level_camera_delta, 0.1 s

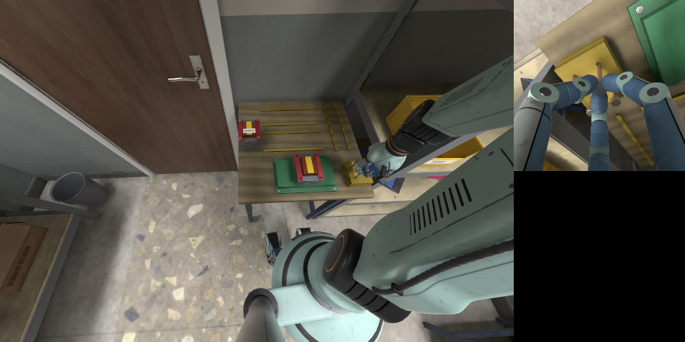R 376 541 252, 1 100 1, -55 0 84, 6, tips 0 -10 146, 10 6 146, -10 6 146. Base. Camera 1492, 0 91 42, 100 0 0

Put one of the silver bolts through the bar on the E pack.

R487474499500499500508t500520487i475485481m525485481 B500500500
